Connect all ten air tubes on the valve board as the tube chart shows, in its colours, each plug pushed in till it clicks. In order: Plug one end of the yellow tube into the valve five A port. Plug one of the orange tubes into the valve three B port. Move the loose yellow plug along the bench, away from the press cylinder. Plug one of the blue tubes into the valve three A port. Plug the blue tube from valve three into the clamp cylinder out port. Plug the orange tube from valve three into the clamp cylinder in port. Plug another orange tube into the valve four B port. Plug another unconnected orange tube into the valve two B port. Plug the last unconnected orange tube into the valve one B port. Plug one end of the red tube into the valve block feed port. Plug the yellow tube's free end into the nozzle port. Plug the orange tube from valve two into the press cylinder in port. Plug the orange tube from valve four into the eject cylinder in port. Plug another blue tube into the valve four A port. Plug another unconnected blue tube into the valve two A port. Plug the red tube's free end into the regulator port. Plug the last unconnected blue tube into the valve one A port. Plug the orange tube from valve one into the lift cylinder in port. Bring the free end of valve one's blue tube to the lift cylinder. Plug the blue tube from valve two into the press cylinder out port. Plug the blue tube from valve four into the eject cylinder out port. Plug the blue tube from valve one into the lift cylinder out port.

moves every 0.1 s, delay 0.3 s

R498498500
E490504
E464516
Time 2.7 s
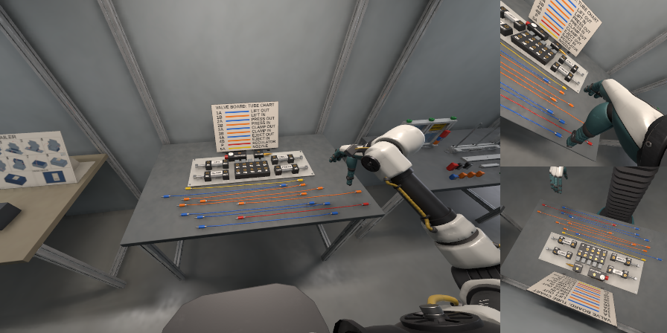C544 R582609354500600500487500599096t515488623i521606624m504606625r487607622l472604602e611591260 E492544

R499499500 E430531
E400544
E384550
E388549
E413538
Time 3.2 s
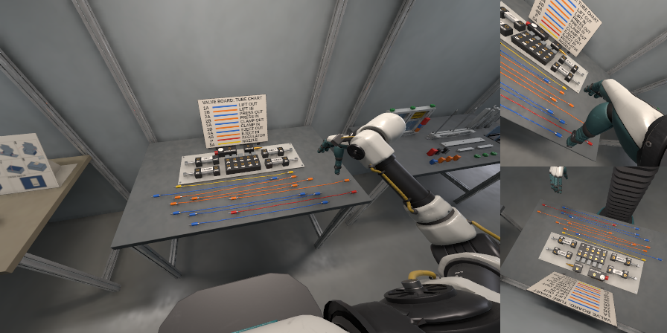C548 R560607366500600500471500596096t515488623i521606624m504606625r487607622l472604602e604590278 E483548

hold
hold
hold
hold
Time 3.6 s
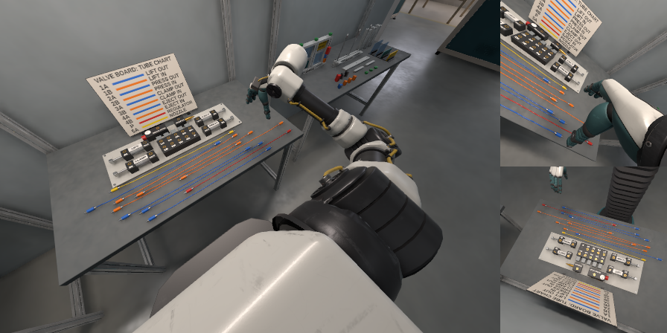C559 R495603383500600500433500575096t515488623i521606624m504606625r487607622l472604602e572585321 E458559

hold
hold
hold
hold
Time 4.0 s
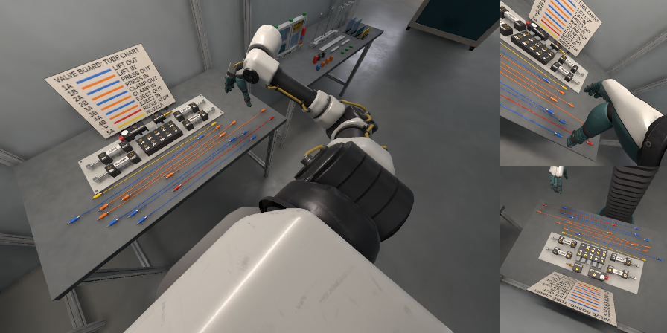C560 R487602383500600500430500571096t515488623i521606624m504606625r487607622l472604602e567585325 E455560

Ri498500500m500487500r500495501
Ri496500500m500461491r500472499l501485506
Ri495500500m501444468r501440477l505454502
Rm502454454r502442452l507437477
Ri498500500m502477460r505467448l506453454
Rm501494479r502492471l504482460
Rr500500489l500499479
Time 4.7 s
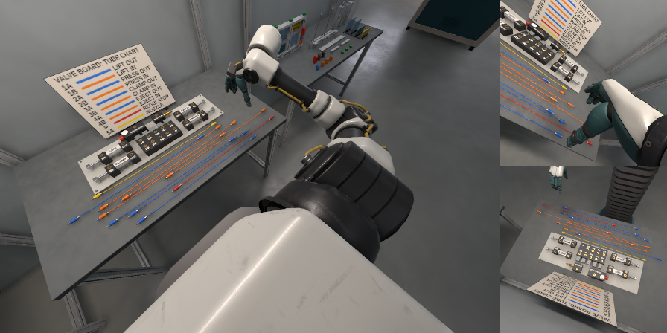C560 R487602383500600500430500571077t515488623i517605624m505556605r485558611l473571608e567585325 E455560

Rl501500496
R496500499t500509501i500491501r500500497l501501496
R490505497t500512501i500489501r500500498
R481513495499502501500t500513501i500487500
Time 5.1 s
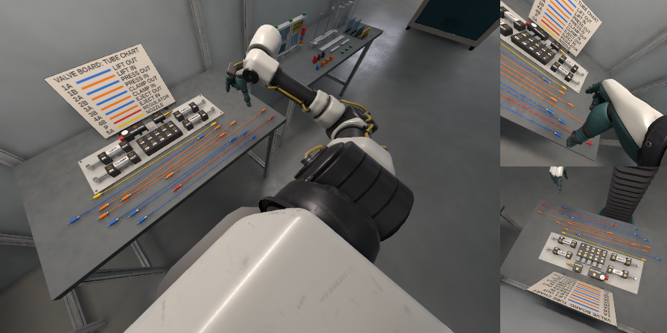C560 R487602383500600500430500571071t515488623i516605624m506543575r490540568l478538563e567585325 E455560

R471522493498507504500t500510497i499487491
R464528491497512506500t500511490i500486484
R461531490496515508500t501513483i501489484
R460532489495517509500t501509486i502490491
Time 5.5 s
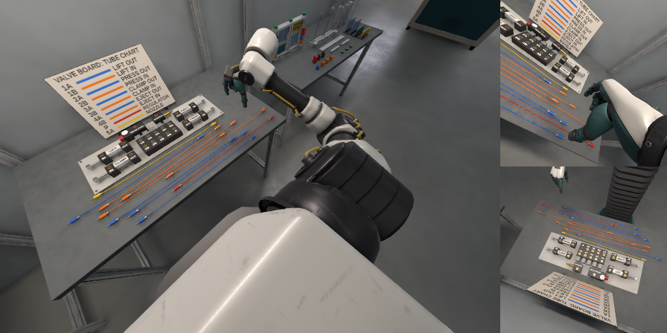C560 R483606382499600499431500572051t515501624i515591625m506543575r490540566l479539560e554599322 E455560

R461531490495517509500t501511491i502490497
R462531489495518509500t500511497i501488500
R462531490495518510500t501510499i500495500
R461531489495518510500t501509499i500495500
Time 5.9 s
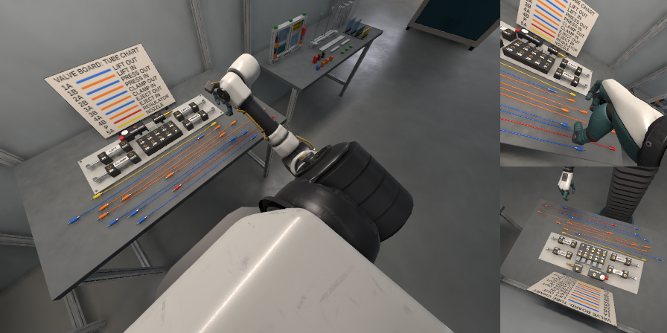C560 R468618378487599494447498585029t516515608i517575608m506543575r490540566l479539560e531616310 E455560

R462530490496516508500t500499499i501497498m500500499
R464528490497513507500t499494500i500499500m500501500
R472522492499508504500t500499500i500499500m500501500
R481515494499504502500m500500501
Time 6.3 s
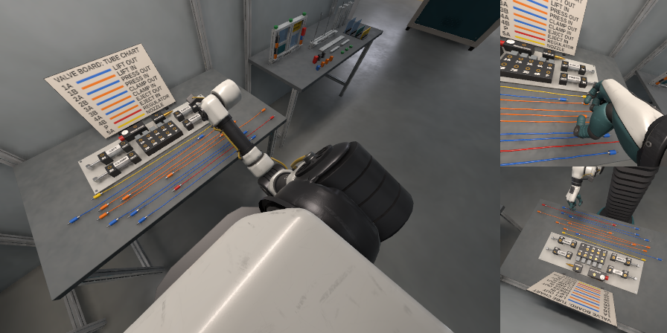C560 R453631375472596492469499595012t517528606i517566608m506543574r490540566l479539560e513622296 E455560

R490506497t501504500
Rt500504500
R500499499t500507498i501492497m500500498r500500498l500500499
Rt500501500i500499500m500500499r499500500l500499500
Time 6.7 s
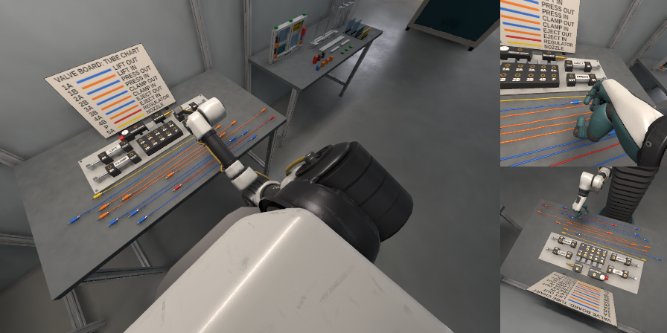C560 R443639373467594492479501598013t517526606i518565608m506544574r490540566l479539560e506623290 E455560

Rt501505498i501495498m500500498r500500499l500500499
Rt500499501i499504502m500500501r500500501l500500501
R500498498t500499501
R500497497
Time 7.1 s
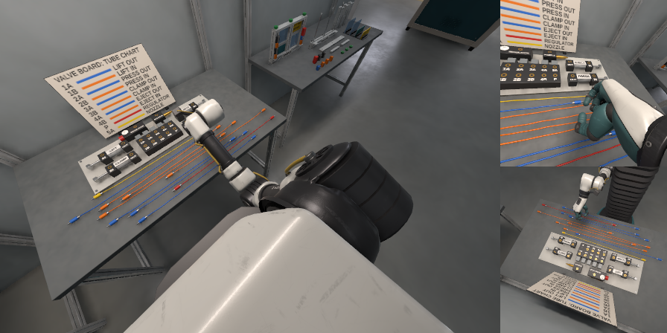C560 R442639373467594492479500598007t517530606i518561607m506543573r490540565l479539559e506623290 E455560

Ri500501500
R500497498
hold
hold
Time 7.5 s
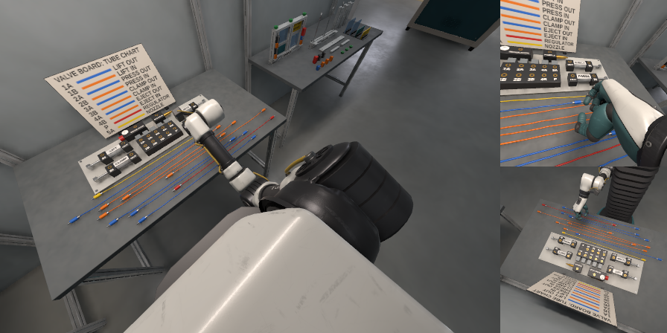C560 R442639372467594492479500598009t518530606i518564608m506543574r490540566l479539560e506623290 E455560

hold
B502502504
B506508515
B513517531
B519526546
B524534559
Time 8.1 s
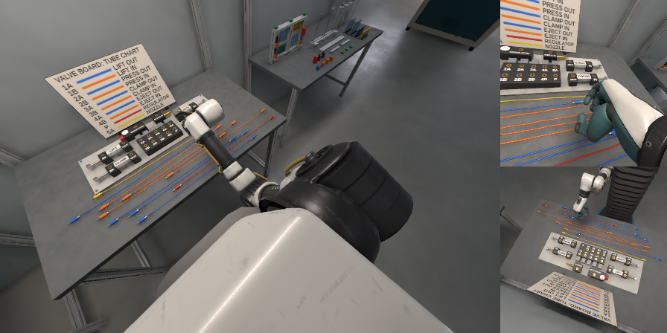C560 R442639372467594492479500598009t518530606i518564608m506543574r490540566l479539560e504623290 E455560

B527539567
B530543574
B530543575
B529543575
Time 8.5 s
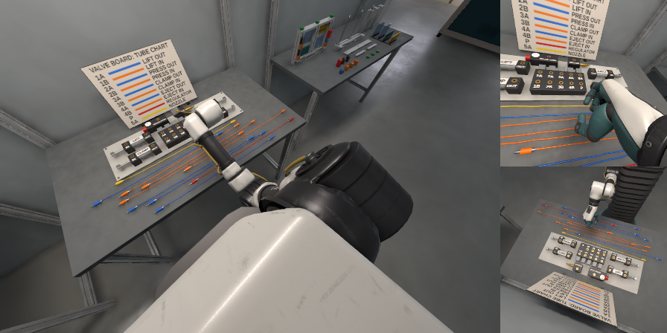C560 R441639371467594492479500598009t518530606i518564608m506543574r490540566l479539560e499623289 E455560

B527539570
B524534561
B519527548
B514520535
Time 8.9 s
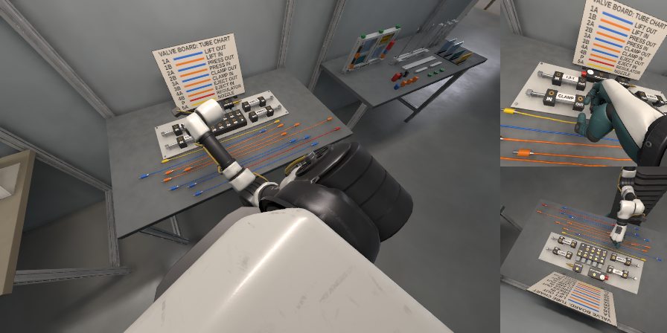C560 R443639372467594492479501598009t518530606i518564608m506543574r490540566l479539560e503623289 E455560

R502498499 B508510519
hold
hold
hold
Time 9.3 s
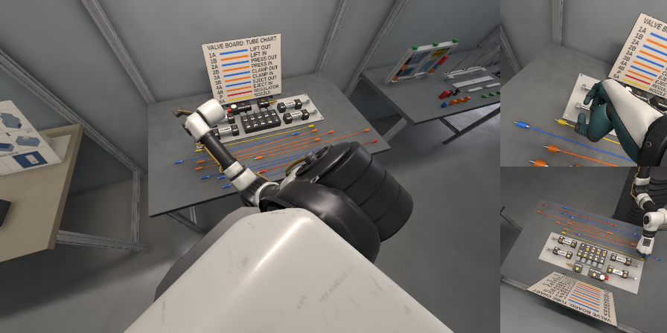C560 R444639372467594492479500598009t518530606i518564608m506543574r490540566l479539560e508623290 E455560

hold
hold
hold
hold
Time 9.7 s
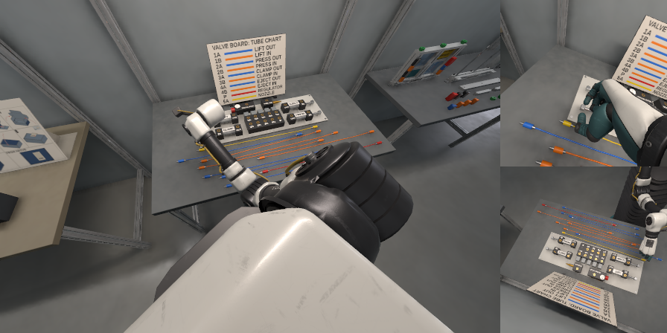C560 R442639372467594492479500598009t518530606i518564608m506543574r490540566l479539560e505623290 E455560

hold
R500500499
R497509498
R492520498501500498500
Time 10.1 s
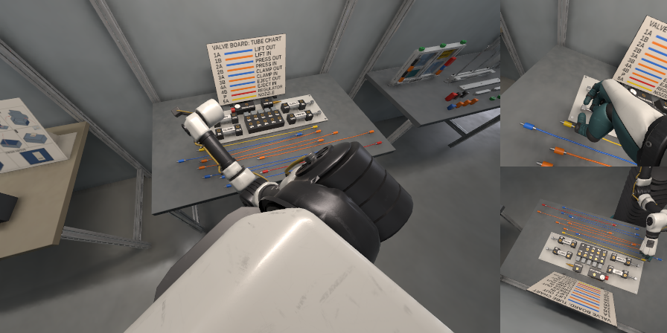C560 R442639372467594492479500598009t518530606i518564608m506543574r490540566l479539560e506623290 E455560

R488534497501499495500
R485542498502498493500
R484546498503498492500
R485543498503498492500
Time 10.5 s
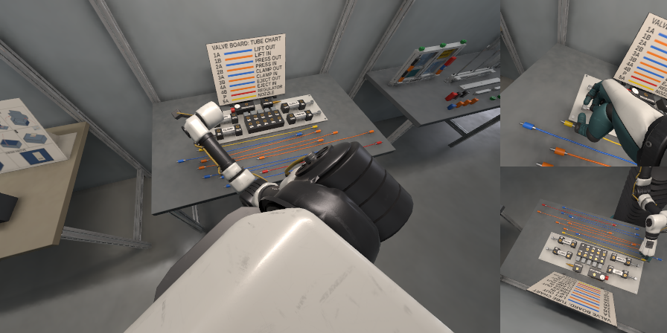C560 R440644372468595493479500598009t518530606i518564608m506543574r490540566l479539560e503623288 E455560

R488535498
R492525499501499497500
R496513499501500499500
R498504498
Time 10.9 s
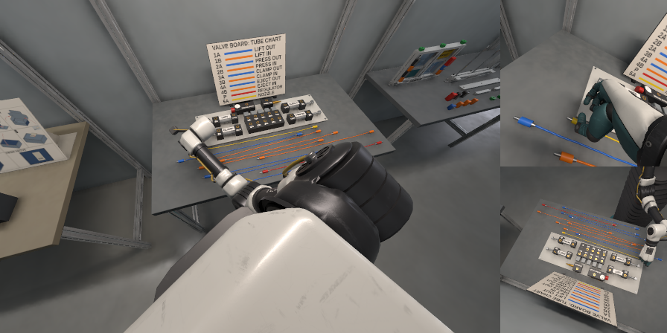C560 R435662372479597494475501597009t518530606i518564608m506543574r490540566l479539560e498621286 E455560

hold
hold
hold
R501504497
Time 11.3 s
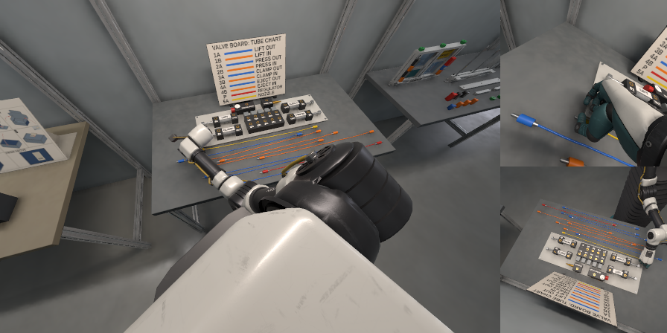C560 R434667372480598495475500597009t518530606i518564608m506543574r490540566l479539560e497621286 E455560

R502510496
R502514495
R501513497
R501511497
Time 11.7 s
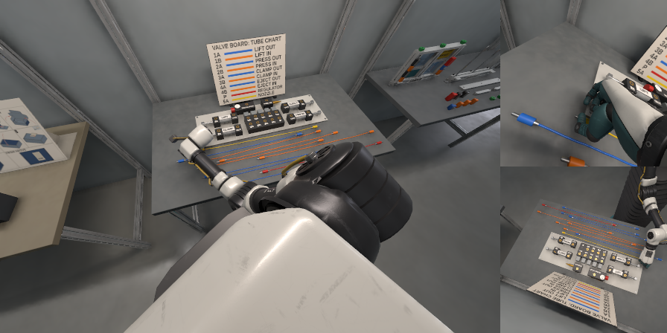C560 R434670371480598495475500597009t518530606i518564608m506543574r490540566l479539560e498621285 E455560

R501508498
R501505499
hold
hold
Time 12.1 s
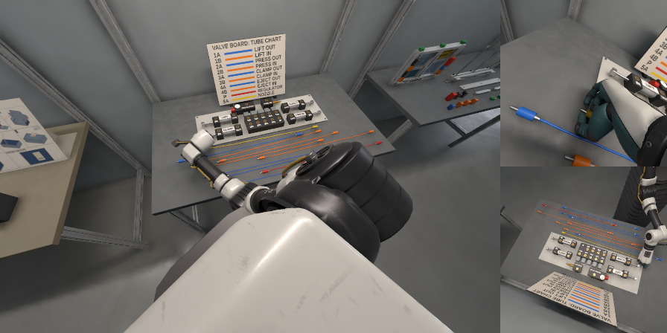C560 R434673371479598495475500597009t518530606i518564608m506543574r490540566l479539560e498622285 E455560

R500502498t499504501i500495501
R500499497i500495500
Rt500504500
Rt500498500i501495500
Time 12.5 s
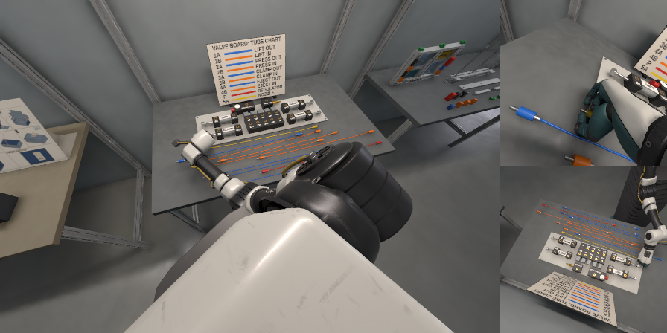C560 R434673371480598495475500597008t518530606i518563608m506543574r490540566l479539560e498622286 E455560

Ri501495500
Ri501495500
Ri500495500
Rt500500501i500499500
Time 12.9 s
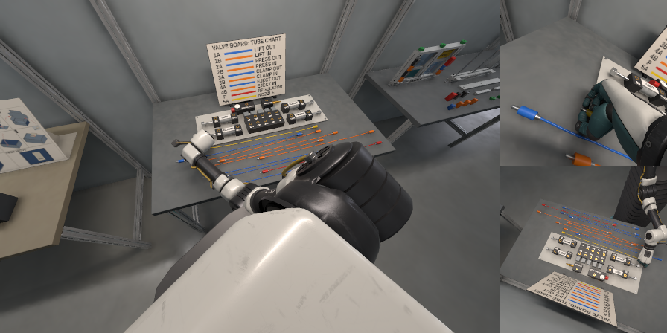C560 R434673370480598495475500597003t518531606i519557608m506543574r490540566l479539560e498622285 E455560

Rt500503499i500498498m500500499r500500499l500500499
Rt501506498i501496497m500500497r500500497l501500497
R500498499t501507497i501495497
Rm500500497r500500497l501501497
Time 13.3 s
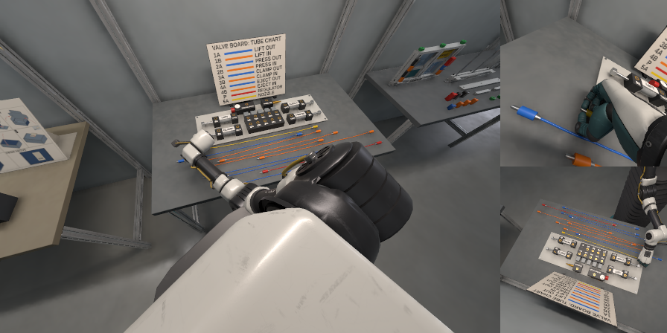C560 R434673370480598495475500597002t518531606i519554607m506543574r490540566l478539560e498622285 E455560

Rt500505499i501495499m500500497r500500497l501500497
Rt499502500i500497500m500500497
Rt499501500i500498500m500500497r500500497l500500498
Rm500500497r500501498
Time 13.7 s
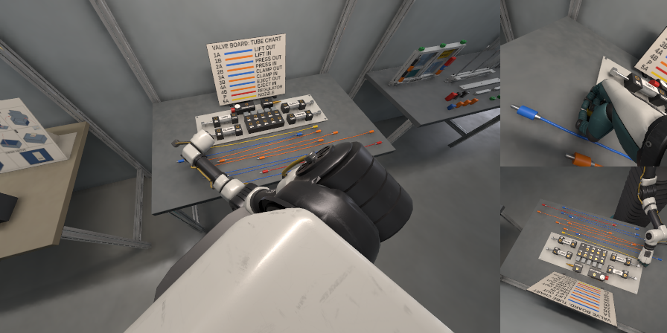C560 R434673370480598495475500597000t518535605i520552607m506543570r490540562l479540556e498622285 E455560

Rm500501498l500501499
R498498498r500502500
R495498498
R491497497
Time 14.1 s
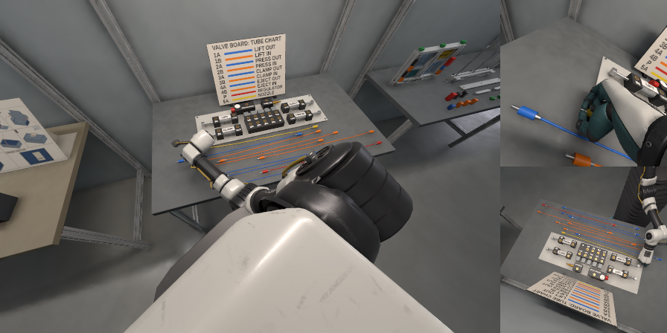C560 R434673370480598495475500597000t518535606i519552608m506544566r490540559l479540554e498622285 E455560

R488497496
R486498495
R486498496
R489499497
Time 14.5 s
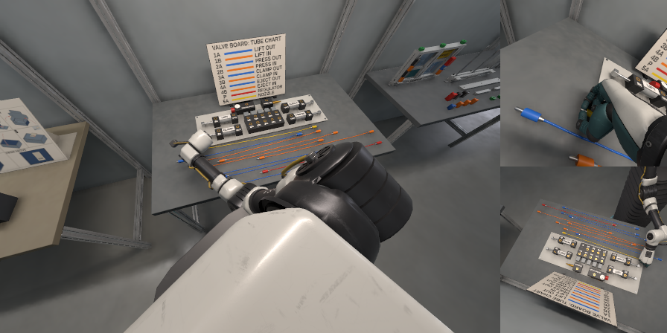C560 R431673370480598495475500597000t518535606i519552608m506544566r490542559l479541554e496621285 E455560

R493499497
R496499498
hold
hold
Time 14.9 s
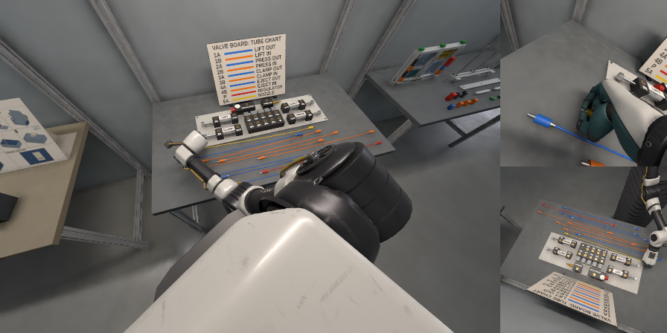C560 R427673369480598495475500597000t517535606i519552608m506544566r490542559l479541554e493620285 E455560

hold
Rt500501499i500499499
Rt501500500i500499500
Rt500498500i500502500
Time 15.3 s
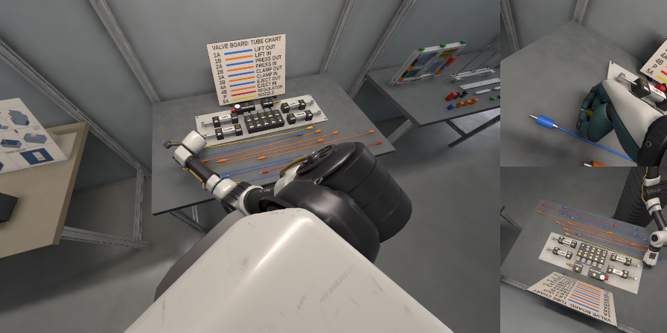C560 R426673369480598495475500597000t517535606i519552608m506544566r490542559l479541554e492619285 E455560

Rt500495501i500504500
Rt499491500i498513499m500500502r500499502l500500501
Rm500498504r500498503l500499503
Rt500499500i499507500m500500506r500499505l500499504
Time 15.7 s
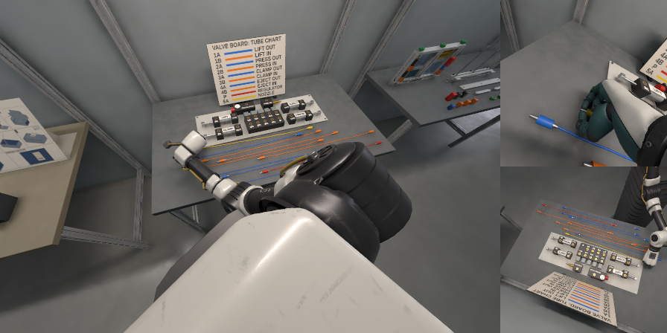C560 R426673369480598495475500597001t518533606i519554608m506544566r490542559l479541554e492619285 E455560

Rm500500505l500499504
R503498499m500501504r500500502
R508498500r500500502
R512498502t500501500l500500501
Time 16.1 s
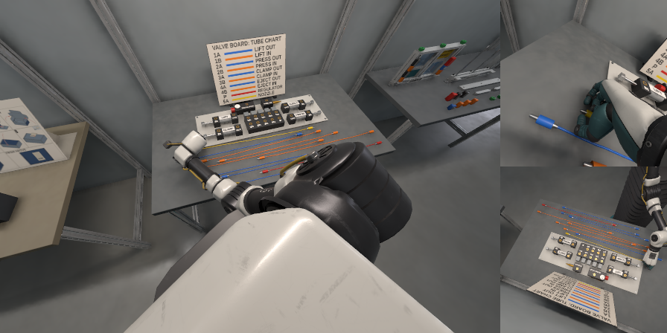C560 R427673369480598495475500597011t517528607i518565607m506544572r491540564l479539558e493619285 E455560

R514499503m500500501
R513499503
R510500502
R505499500
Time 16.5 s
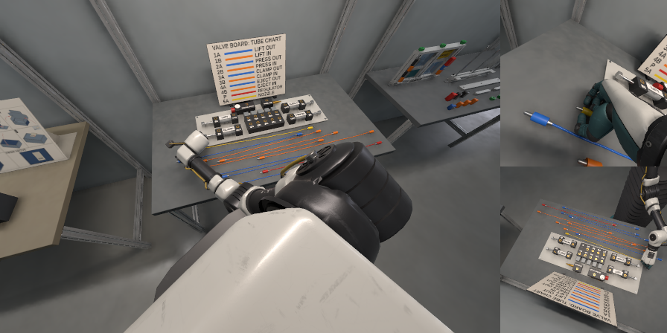C560 R430673369480598495475500597010t517529607i518564608m506544574r491540566l478539559e495621285 E455560

R502499499
hold
hold
Rt500504500i500495500
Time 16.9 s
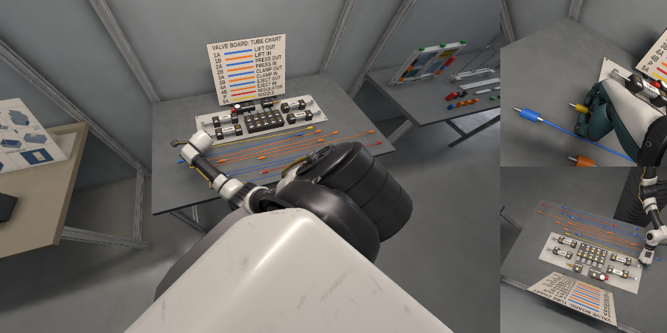C560 R433673370480598495475500597009t518530606i518564608m506544574r491540566l478539559e497621285 E455560

R501500498
Rt500504500i501495500
Ri501495500
Rt500499500i500499500
Rt500500499i500498499m500500499r500500499l501500499
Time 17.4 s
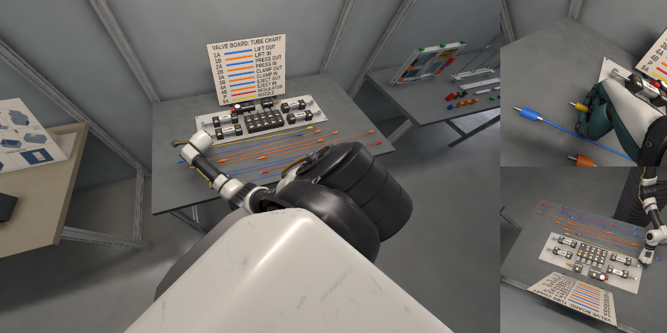C560 R433673370480598495475500597004t518533606i518560608m506544574r491540566l478539559e497622285 E455560

Rt500501498i500498498m500500497r500500497l501500497
hold
Rt500503499i501496499m500500497r500500497
R500495499t500508497i501492497m500500497r499500497l500500498
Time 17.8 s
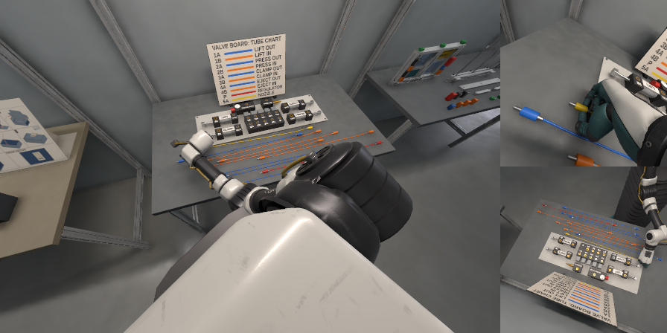C560 R433673370480598495475500597003t518533606i518559607m507544573r491540565l479539558e497621285 E455560

R500489499t502515493i503486492m500500497l500500498
R499478499501499499500t502520489i504482488m500500497r500500497l500501498
R499467499502498497500t502515492i503486491m500500497r500501497l501501498
R507459503503498495500t501511495i502489495m500500497l501501498
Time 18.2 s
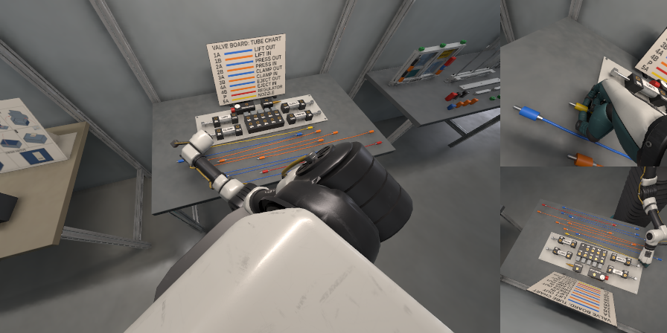C560 R433672370480598495475500597001t518534605i518557607m507544569r490540561l479539555e497622285 E455560

R520457509503498492500t501508496i502491496m500500497r500501497l500501498
R535463516504497491500m500500497l500500498
R544472520505496489500t501511495i502489494r500501498l500501498
R550482523505496489500t501510495m500501498
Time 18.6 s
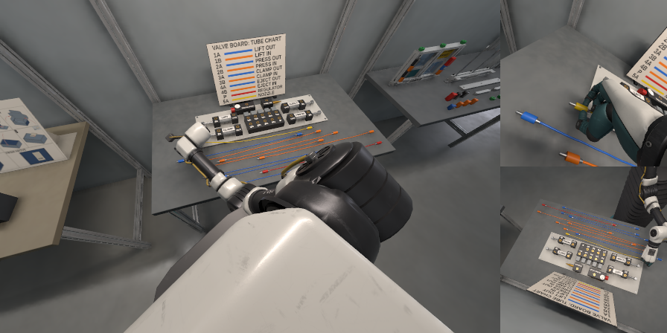C560 R437659372486599498473499596001t518535606i518557608m507544565r490541558l479541553e497621285 E455560

R552487524505496488500t501509496i501491495r499501499l500501499
R553490524506496487500r499501499
R552492523506496487500
R552494523506496487500
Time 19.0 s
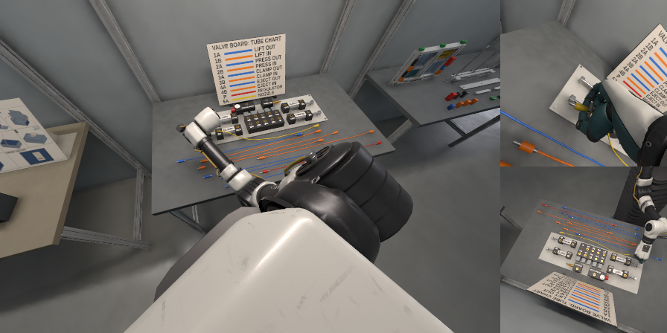C560 R455651381500600504468497595001t518535606i518557608m507545563r490542556l478542551e507622292 E455560

R553494524507495486500
R553495524507495486500
R552495524507495486500
R552495524507496486500
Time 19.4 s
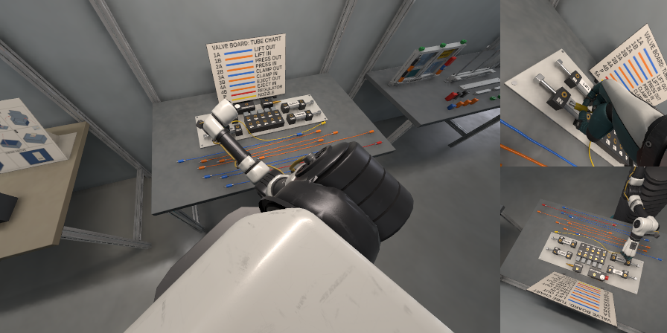C560 R476649390518598512462495592001t518535606i518557608m507545562r490542556l478542551e521622298 E455560

R552496523507496486500
R553496522507496486500t502510495i502490494r500501500
R554496522507495487500t502509496i502491495
R553496521506495487500
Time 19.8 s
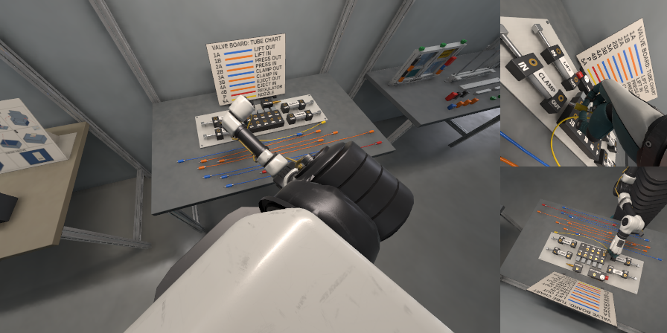C560 R497647400534591522455495589001t518535606i518557608m507545562r490542556l478542551e536619303 E455560

R554497520506496487500t501509496
R554497519506496487500
R555497519506496488500
R548493524506496489500
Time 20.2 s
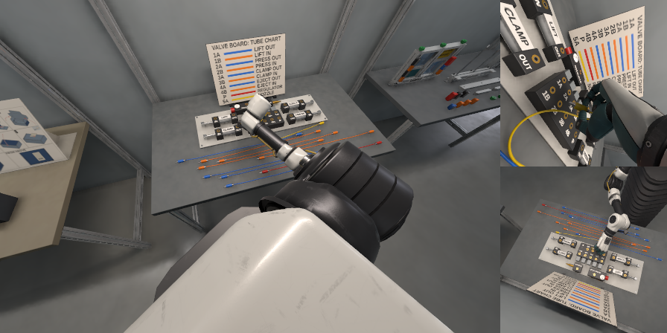C560 R519646409548582532449496586001t518534606i519557608m507545562r490543556l478542551e552613307 E455560

R538489533506497490500
R523493537505497491500
R509508534504497492500t501511495i502488493
R499521524503498494500t501513494i502487492
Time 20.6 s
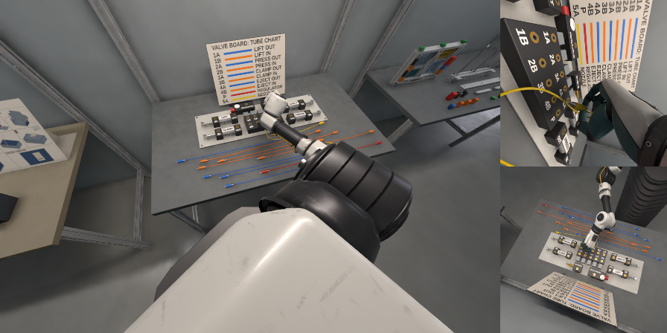C560 R538644419558571540444498583001t518534606i519557608m507545562r490543556l478542551e562606310 E455560

R495524513t502515492i502485490
R496516505501499498500t503517491i502483489
R498508500t503519489i503482487
Rt502515492i502485490
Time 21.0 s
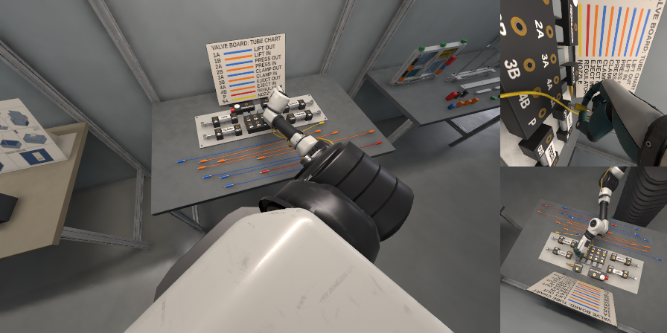C560 R541650430562564544442500581001t518535606i520557608m507545562r490543556l478542551e551608314 E455560

Rt501510495i502489494m500501499r500501499
R499498498t501508497i502491495
hold
Rm500499501
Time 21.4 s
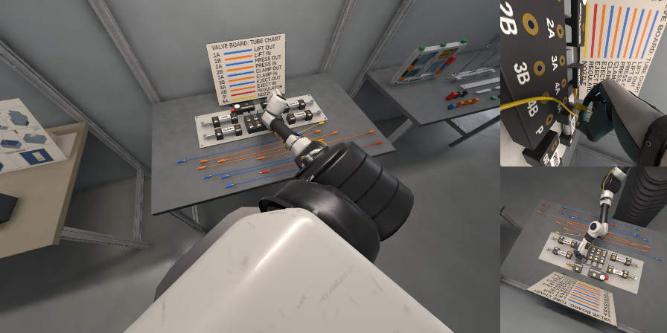C560 R540652431562564545441500581001t518535606i519557608m507545562r490543556l478542551e548609314 E455560

R497500497
R496501495
R496503495
R498503496
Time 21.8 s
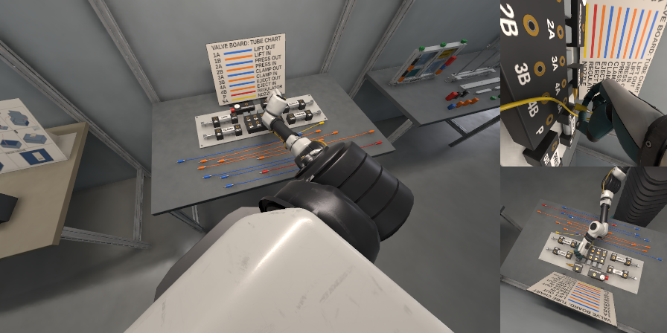C560 R540652430562564545441500581002t518534606i519557608m507545562r490544555l478542550e548609314 E455560

R498504496
R498502496
hold
Rt502511495i501490494r500499500
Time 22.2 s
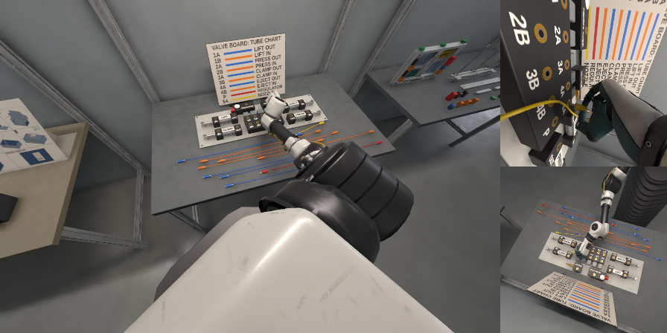C560 R539654429562564545441500581002t518534606i519557608m507545563r490544555l478542550e548610313 E455560

R500500498t503513493i502488492
Rt503515492i502486491
Rt503517491i503485490
Rt503518490i504483489
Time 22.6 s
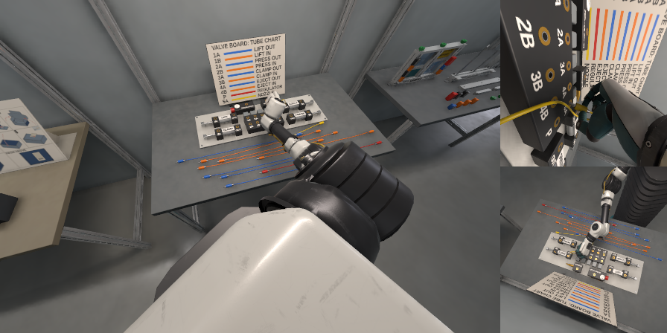C560 R539654429562564545441500581001t518534606i518557608m507545563r490543555l478542550e548610313 E455560

Rt504520489i504481487
Rt503519489i503482487
R497500497t503516492i503485490
R495500496t503513493i503487492
